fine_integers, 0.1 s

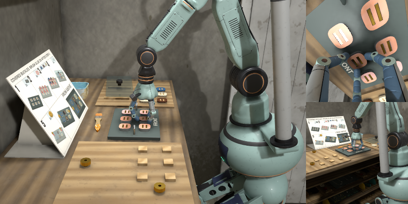R 358 21 32, 0 -1 -100, 50 -86 1, 43, tips 0 -30 146, 25 14 146, -25 15 146. Base. Camera 361 1170 539, -3 -93 -36, -100 2 3
35769,2127,3219,30234,8171,-104,4285,0,-2954,14629,2538,1449,14606,-2540,1501,14574,0,0,0

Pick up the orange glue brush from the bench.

35775,2100,3226,30233,8171,-103,2814,0,-2366,14450,1957,1182,14452,-2084,1206,14465,-1,-1,0
